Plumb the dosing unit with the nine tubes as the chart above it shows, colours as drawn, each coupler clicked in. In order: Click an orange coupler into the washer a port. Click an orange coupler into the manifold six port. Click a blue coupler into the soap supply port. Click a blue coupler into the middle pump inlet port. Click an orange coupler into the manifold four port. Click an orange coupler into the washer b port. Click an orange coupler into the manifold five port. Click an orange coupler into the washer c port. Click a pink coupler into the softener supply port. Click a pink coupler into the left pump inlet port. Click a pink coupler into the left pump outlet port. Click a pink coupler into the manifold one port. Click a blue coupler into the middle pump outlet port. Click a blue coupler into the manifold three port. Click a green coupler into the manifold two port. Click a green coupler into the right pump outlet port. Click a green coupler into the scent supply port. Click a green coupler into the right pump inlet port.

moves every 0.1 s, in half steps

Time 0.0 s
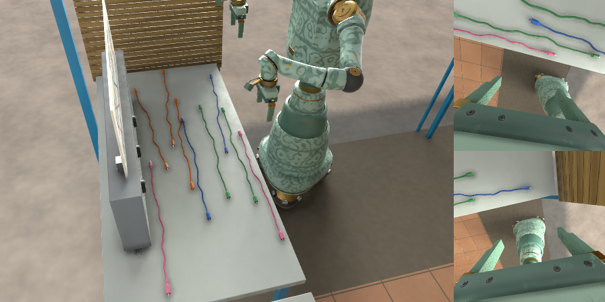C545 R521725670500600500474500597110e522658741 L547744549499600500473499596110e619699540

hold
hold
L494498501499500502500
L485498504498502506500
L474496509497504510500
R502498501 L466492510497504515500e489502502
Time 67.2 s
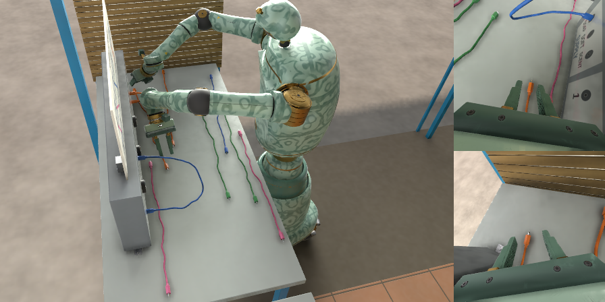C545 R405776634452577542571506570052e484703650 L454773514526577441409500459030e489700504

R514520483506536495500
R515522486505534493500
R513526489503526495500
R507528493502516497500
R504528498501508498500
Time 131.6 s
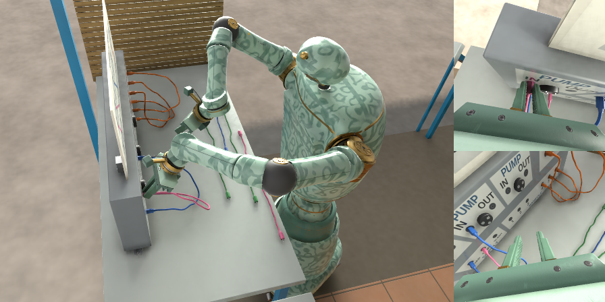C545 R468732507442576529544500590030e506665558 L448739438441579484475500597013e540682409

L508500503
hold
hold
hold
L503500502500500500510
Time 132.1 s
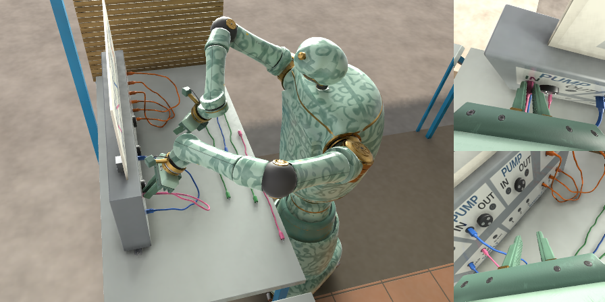C545 R468732507442577529544500590030e506665559 L448739438438577484475500597013e541681407

R503500502 L502496501501500498508
R507498510500504500500 L510486503
R513498524500510500500 L521474505
R523498541500518500500 L541464505500494500500
R532498555500524500500 L557462503500486500500
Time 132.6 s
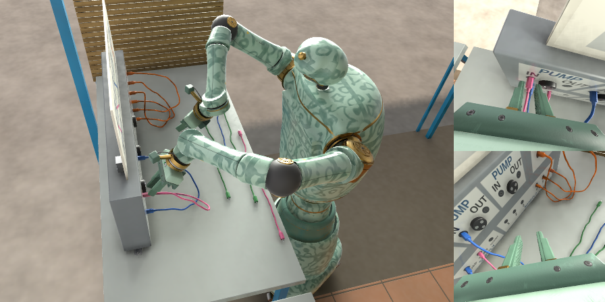C545 R470732512445577533550500586030e507664561 L453734439439578483473500596021e544678406

R536498563500528500500 L568472497500478500503
R537498566500530500500 L574488489500470500504
R538500567500530500500 L575498485500464500500
R538498567500530500500e503498537 L576502483498462499500
R538498567500532500500 L578502484498462499500
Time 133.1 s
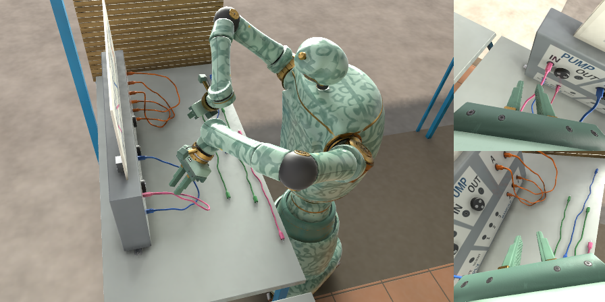C545 R481732530455577546572500570030e508662571 L473730436445577467448499585025e551669404

R540498568500532500500 L579502485498462499503
R540498568501530498500 L580502484498462499500
R541498566501530498500 L580502484498462499500
R541498566502532501500 L580502484498462499500
R538498564502530501500 L579504485500462500500
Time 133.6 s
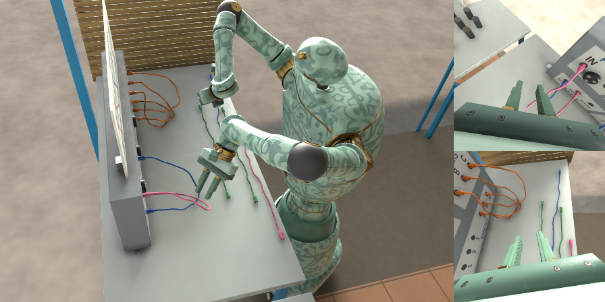C545 R492732548470577557589501546030e511661583 L494731432460577450422500562028e555662405

R538498561501528498500 L576502486500462500500
R535498557501528498500 L571502487498464499503
R527498544500522500500 L555502492500474497500
R517500527500514500500 L536502494500482497500
R509500511 L518500496500490500500
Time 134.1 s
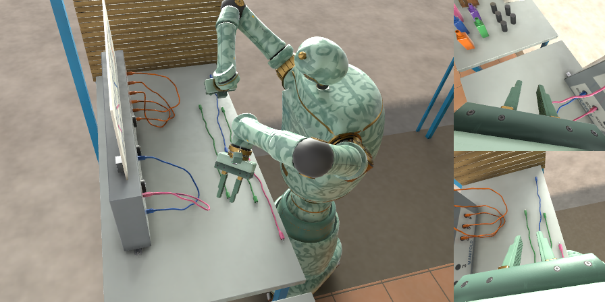C545 R500732561483577562597500526030e514662593 L510732429475577441408500539031e558660405

R503498502
R502498501
hold
R500500500
hold
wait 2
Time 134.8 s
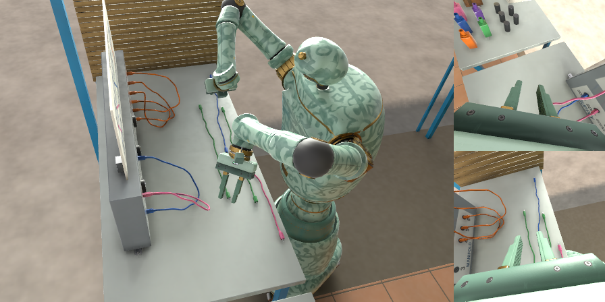C545 R500732561484577562597500526030e514662594 L511732429476577441407500538031e558660405

B496500500
B483500500
B468501500
B458501500
B457501500
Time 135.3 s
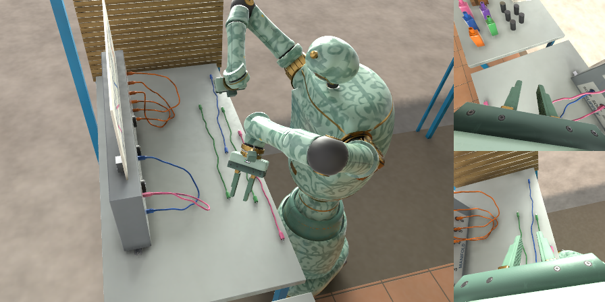C545 R512732564484577562597500525030e526662596 L522732432476577441407500538031e570660408

B465501500
B480500500
hold
hold
hold
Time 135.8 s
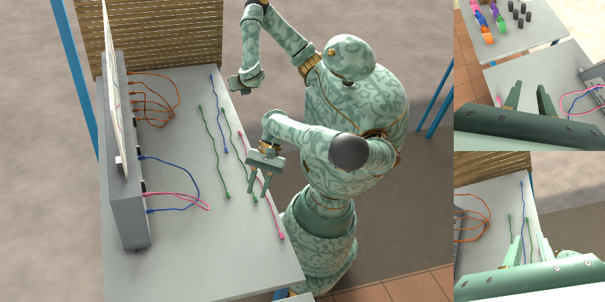C545 R521732567484577562597500526030e536662599 L532732434476577441407500538031e579660411

hold
hold
hold
hold
hold
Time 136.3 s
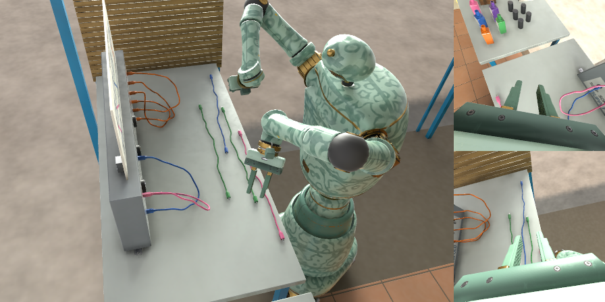C545 R521732567484577562597500526030e536662599 L532732434476577441407500538031e579660411

hold
R504516498 L513512499500494500500
R505536496 L527528500500488500500
R507562493 L544548500500478500500
R510584490 L562564500500468500500
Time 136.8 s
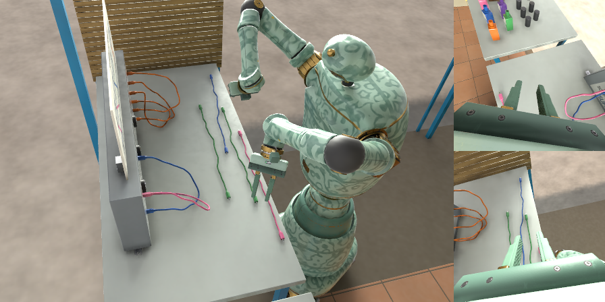C545 R522740566484577562597500525030e531666596 L537738434481577439404499529031e576662411

R514598488 L572574499500464500500
R515604486 L576580500501462498500
R514602488 L572584499501462498500
R514594488 L562586500500462500500
R511572491 L543584501500466500500
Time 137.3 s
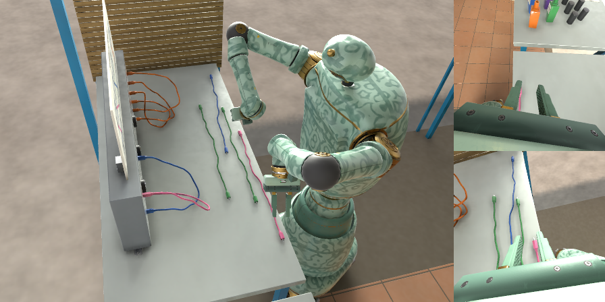C545 R525765563484576563597500525030e519686586 L555758434501577436400500497031e565679410

R506546495 L523574502500472500500
R502524497 L513552502501480498500
L506528502501488498500
L502512501
hold
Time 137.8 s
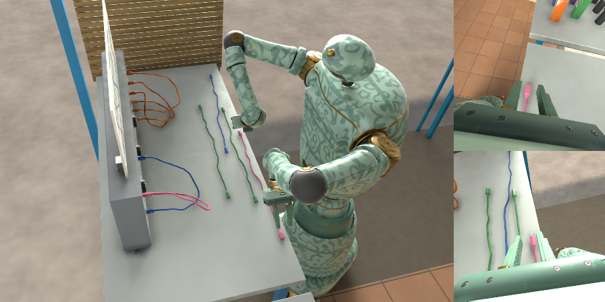C545 R526774561484577562597500525030e517691584 L560773434515576437403500477031e561690410

hold
hold
hold
R502512501e496516502 L498510499e500514497
R503524502500502500500 L497524498500498500500
R503534502 L495534497500496500500
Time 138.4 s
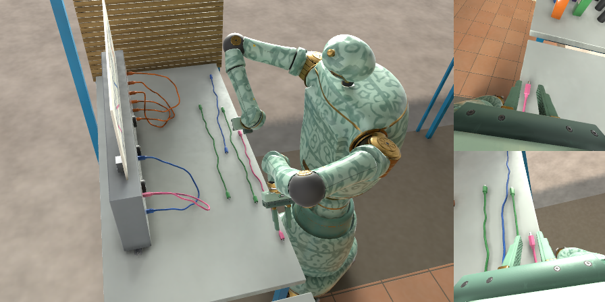C545 R526778562484577562597500525030e517694584 L559777434516577438403500476031e561693409

R503538500500502500500 L494538498499496502500
R503536500 L498536499
R502530501 L500530500
R502522501 L500522500502500501500
R500514500 L502514501
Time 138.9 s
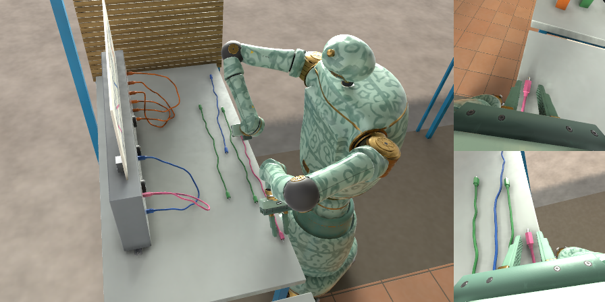C545 R527786562485577563597500524030e516701582 L558785433516577438403500475031e559700411

L502506501
hold
hold
R503500500 L506502499
R501500498500500500491 L508504499500500500490
hold
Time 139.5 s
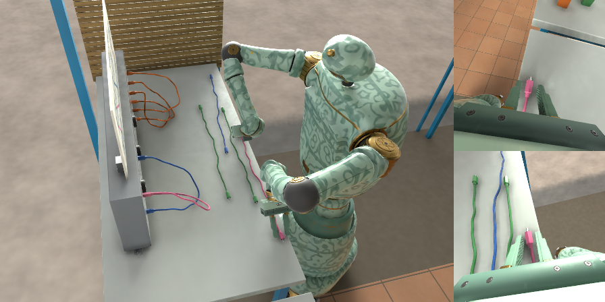C545 R527787561485577562597500524021e516702582 L559786433516577438403500475028e559701410

L503500500
hold
R502500501
R502500501499500502479 L500498500500500500479
hold
hold
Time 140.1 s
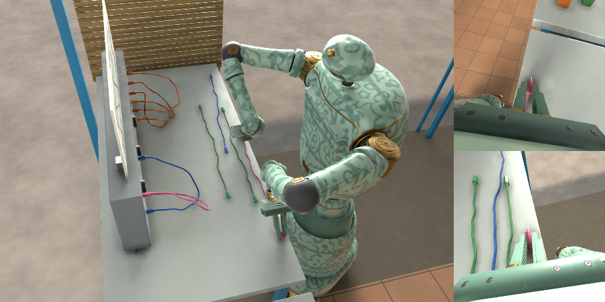C545 R527787562485577562597500524011e516702582 L559786433516577438403500475011e559701410

hold
R500498500
R500488500 L502488501
R500474500500498500500 L502474501500502500500
R501456498501494498500 L499456502500508500500
R502438494503486500500 L497438505500514500500
